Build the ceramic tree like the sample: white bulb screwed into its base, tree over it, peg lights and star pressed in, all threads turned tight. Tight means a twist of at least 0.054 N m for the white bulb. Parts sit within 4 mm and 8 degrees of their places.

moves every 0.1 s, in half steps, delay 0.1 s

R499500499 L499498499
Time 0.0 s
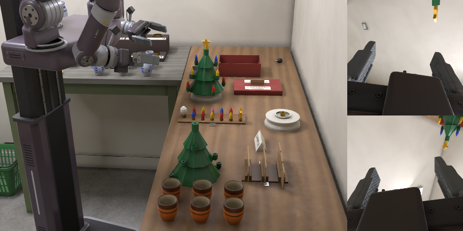C526 R476630625583529548445532577094e453551585 L479638730580507440559468574094e432567774

R499500501500498500500
R499502504501496501460
R497506508503490503460
R496510516506484506460
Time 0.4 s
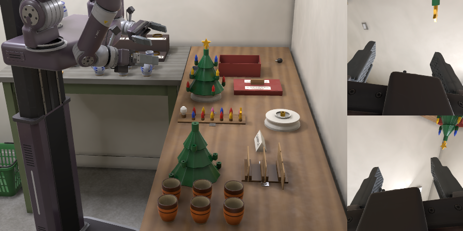C526 R476631626581529551441531575054e453551585 L479638730580507440559468574094e432567774

R494510520506478508486
R493512524506470511500
R493516527503466511500
R494518528501464513500
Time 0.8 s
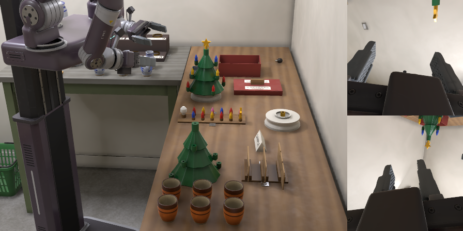C526 R475633631569531565428525565040e454550584 L479638730580507440559468574094e432567774

R496520530499462513500
R496522533496462513500
R496522533492464511500
R497522531489464511500
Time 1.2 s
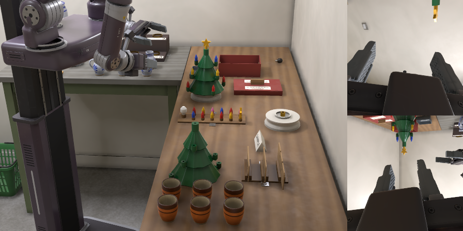C526 R474639639543539581410518539040e457548588 L479638730580507440559468574094e432567774

R499524530486464509500
R500526528480466506500
R500526525477466503500
R503524525477468500500
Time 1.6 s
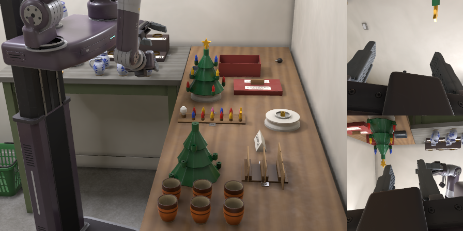C526 R474645645519552583402517512040e460546597 L479638730580507440559468574094e432567774

R506524523475470497500
R507526521473472493500
R510526521473474490500
R510526521472476489500
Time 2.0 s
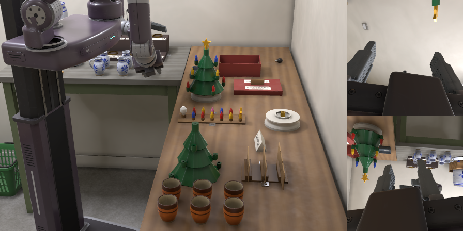C526 R475651651504566575403521487040e461544607 L479638730580507440559468574094e432567774

R511526520470478485500
R516524518470480482500
R517524517470480482500
R517524517472482480500
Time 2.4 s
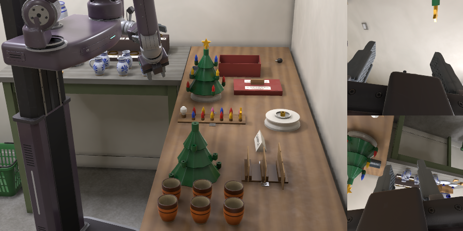C526 R479657655502581559410527467040e460543618 L479638730580507440559468574094e432566774

R518526515473482479500
R520524514472482477500
R523524514472484477500
R523522514472484477500
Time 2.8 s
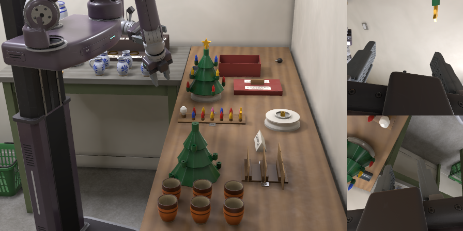C526 R483662659509590542420532449040e458544628 L479638730580507440559468574094e432566774

R521524513470484479500
R523522511470484479500
R523522511470484479500
R524522510469484480500
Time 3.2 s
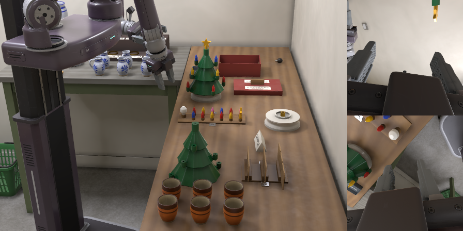C526 R488667661518595526431531435040e456546635 L479638730580507440559468574094e432566774

R525522508467482485500
R525522508467482487500
R528522508467480493500
R528522508467478499500
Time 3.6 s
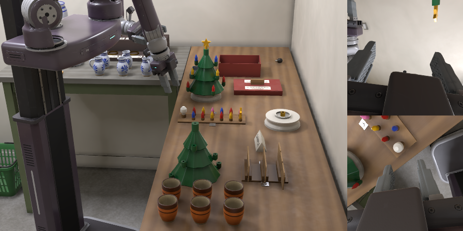C526 R494673664527596504445519418040e454554646 L479638730580507440559468574094e432566774

R523524506473476507500
R518524507479474516500
R516524507487472521500 L499498496
R514522511497470525500
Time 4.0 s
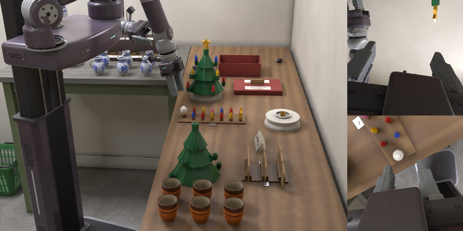C526 R499679665518598492461500408040e460561651 L479638730580507440559468574094e432566774

R513520510503472525500
R511518508509476523500
R510518507510482516500
R510516507509486511500
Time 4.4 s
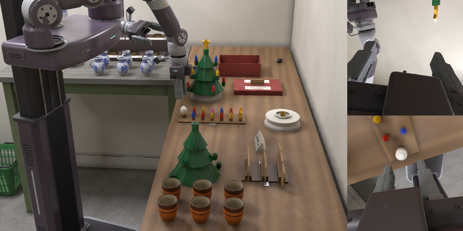C526 R502683667503600498477498403040e464569649 L479638730580507440559468574094e432566774

R507518504506492506500
R503520500503496503500
R499516499
R499506499
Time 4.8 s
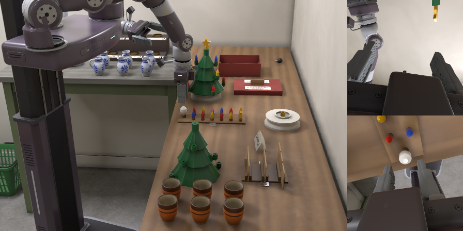C526 R503687668500600500481500402040e466574648 L479638730580507440559468574094e432566774

hold
hold
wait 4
R501512496
R501530496
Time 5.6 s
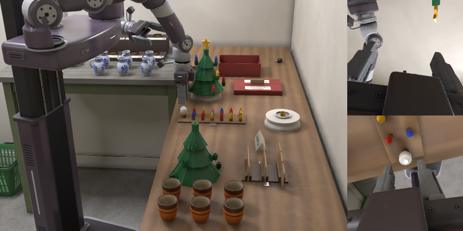C526 R503687668500600500481500402040e466574648 L479638730580507440559468574094e432566774

R500542494
R500542497
R500534497
R499522499
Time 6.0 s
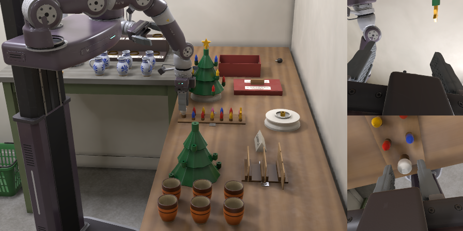C526 R503696667499600500481500402040e466583648 L479638730580507440559468574094e432566774

R499510499
hold
hold
R499498499500500500480
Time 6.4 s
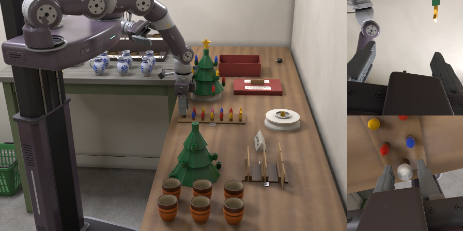C526 R503698667500600500481500402040e466585648 L479638730580507440559468574094e432566774

hold
hold
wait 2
R499500499501500499496
hold
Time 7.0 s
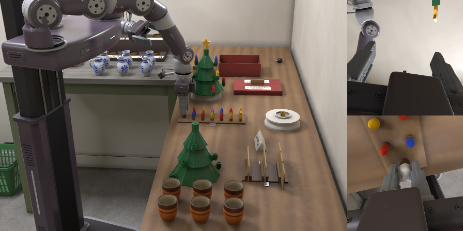C526 R503698667500600500481500402024e466585648 L479638730580507440559468574094e432566774

R500500497500500500500
hold
hold
R499476496
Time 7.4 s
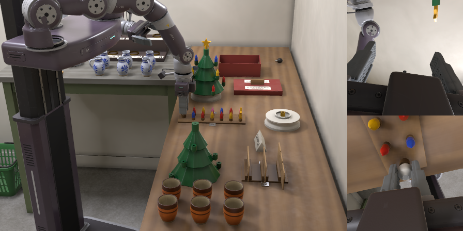C526 R503698667500600500481500402024e466585648 L479638730580507440559468574094e432566774

R501452490
R506434466500498500500
R511432438500494500500
R518440411500492500500
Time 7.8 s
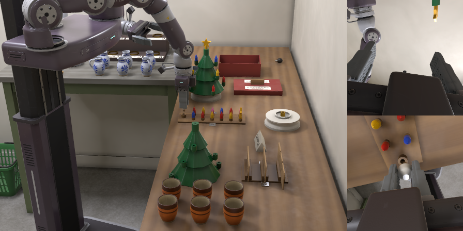C526 R504688663501600500482500402024e467572643 L479638730580507440559468574094e432566774

R521452397499492501500
R522464390499492501500
R524470388499492501500
R525476387499490501500
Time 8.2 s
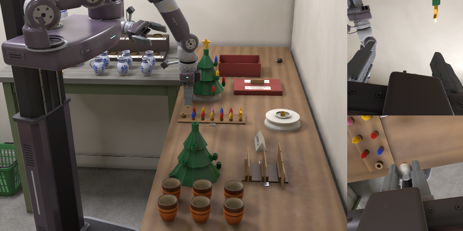C526 R509679642500600501488501401024e471563629 L479638730580507440559468574094e432567774

R524482385497490500500
R525486384499492499500
R525490384499492499500
R524494383500490500500
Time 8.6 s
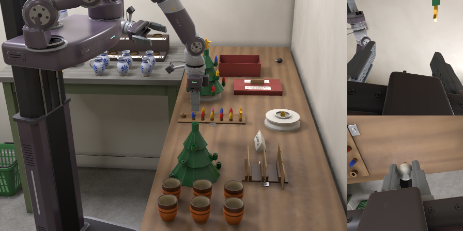C526 R514675618500600500495501400024e473562613 L479638730580507440559468574094e432567774

R524498385500490500500
R522504395499492499500
R518510411499492499500
R511516438499494499500
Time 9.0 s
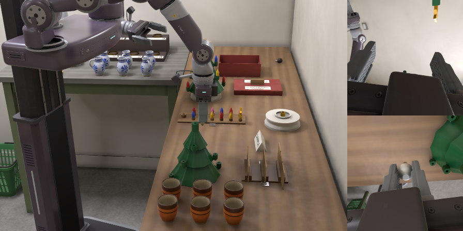C526 R519675598500600501501501400024e473565602 L479638729580507440559468574094e432567774

R506520466
R501514484
R500504494
hold
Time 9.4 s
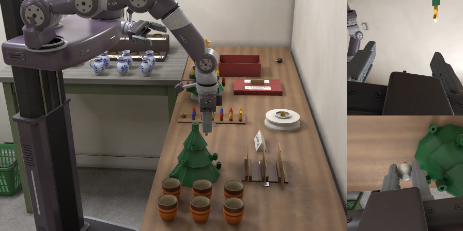C526 R521679589500600500503500400024e474571597 L479638730580507440559468574094e432567774

hold
hold
B501500501
B507502507
B517507518
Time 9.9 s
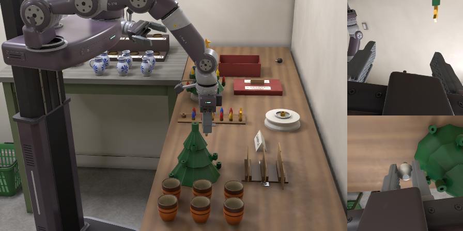C526 R521679589500600500503500400024e475571597 L479638730580507440559468574094e432567774

B530512530
B541517542
B550521551
B555524557
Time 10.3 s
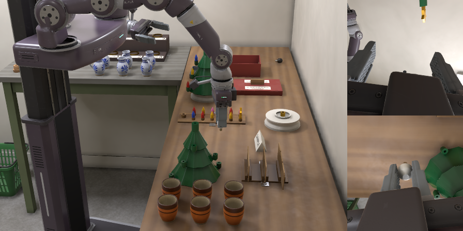C526 R542679602501600500513500401024e499571607 L486637737585507448551467580094e437567778

B558525560
B558526560
B555524557
B549521551
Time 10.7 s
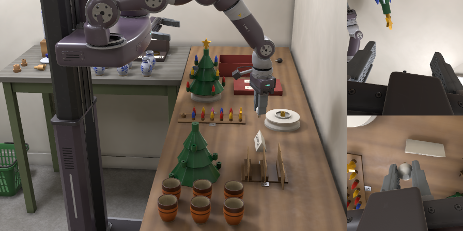C526 R577679630500600500530500405024e533571627 L499638753593507464536468587094e442567784

B540517543
B530512531
B518507518
hold
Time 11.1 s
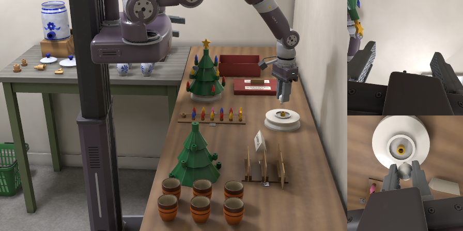C526 R596679651500600500541500409024e550570640 L505638765596507475526468591094e443566787

hold
hold
hold
hold
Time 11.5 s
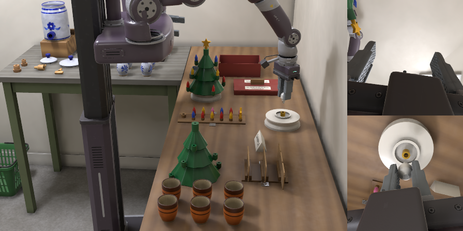C526 R596679651500600500541500409024e550571640 L503637765597507475526467591094e444566788

R503512500
R503520497
R499522496
R497518497500500500500
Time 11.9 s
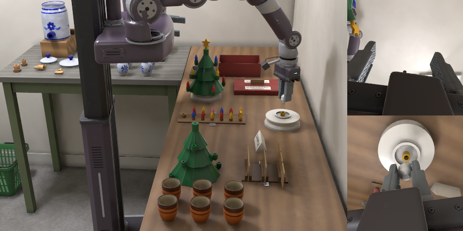C526 R597682651500600500541500409024e550574640 L505638765597507475526468591094e444567788

R497510497
hold
hold
hold
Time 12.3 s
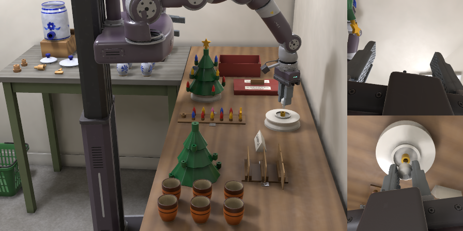C526 R597684651500600500541500409024e551576640 L504638765597507475526468591094e444567788

L497498497
hold
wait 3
R496512499
R494524497
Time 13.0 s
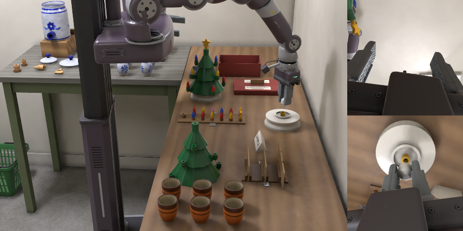C526 R596685651500600500541500409024e551576641 L504638765597507475526468591094e444567788

R496526496
R500520497
hold
R499502499500500500505
